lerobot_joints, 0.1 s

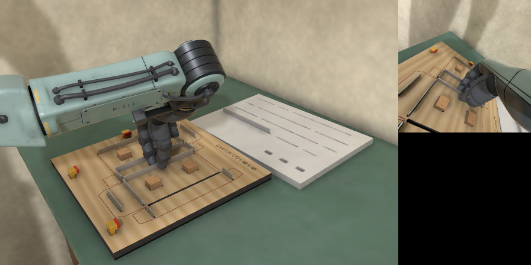R joints 20 8 85 40 -97 -94, 496 -15 35, 1 5 -100, 22 97 5, 0, tips 20 45 148, 31 64 150, 9 65 150, -14 52 68. Torso joints 764. Base. Camera 110 -535 447, 61 63 -48, 70 -72 -5
{"j1.pos": 20.3, "j2.pos": 7.6, "j3.pos": 85.0, "j4.pos": 39.9, "j5.pos": -97.1, "j6.pos": -93.8, "grip.pos": 0, "thumb_x.pos": 19.6, "thumb_y.pos": 45.0, "thumb_z.pos": 148.2, "index_x.pos": 31.2, "index_y.pos": 63.8, "index_z.pos": 150.1, "middle_x.pos": 8.6, "middle_y.pos": 64.8, "middle_z.pos": 149.9, "ring_x.pos": -13.5, "ring_y.pos": 52.2, "ring_z.pos": 67.7, "t1.pos": 763.9, "forward.pos": 0.0, "left.pos": 0.0, "turn_left.pos": 0.0}

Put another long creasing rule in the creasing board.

{"j1.pos": 20.4, "j2.pos": 7.6, "j3.pos": 84.8, "j4.pos": 40.0, "j5.pos": -96.9, "j6.pos": -94.0, "grip.pos": 6, "thumb_x.pos": 19.6, "thumb_y.pos": 39.0, "thumb_z.pos": 148.2, "index_x.pos": 31.2, "index_y.pos": 69.8, "index_z.pos": 150.1, "middle_x.pos": 8.6, "middle_y.pos": 69.8, "middle_z.pos": 148.9, "ring_x.pos": -13.5, "ring_y.pos": 52.2, "ring_z.pos": 68.8, "t1.pos": 763.8, "forward.pos": 0.0, "left.pos": 0.0, "turn_left.pos": 0.0}
